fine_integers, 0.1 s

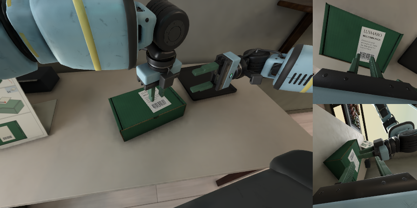R 493 -233 158, -1 99 -14, -1 14 99, 60. L 509 -108 117, 12 4 -99, 28 -96 0, 28. Base. Head -17 48. Camera 234 -23 394, 64 -20 -74, -29 -96 0
49343,-23339,15773,-179,23684,20597,5959,50949,-10831,11678,-30840,-4436,-2016,2800,0,0,0,-2981,8391

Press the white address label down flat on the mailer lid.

49340,-23346,15773,-187,23673,20598,5959,51747,-11599,9476,-30877,-4457,-2159,2800,1,-7,-1,-2990,8365
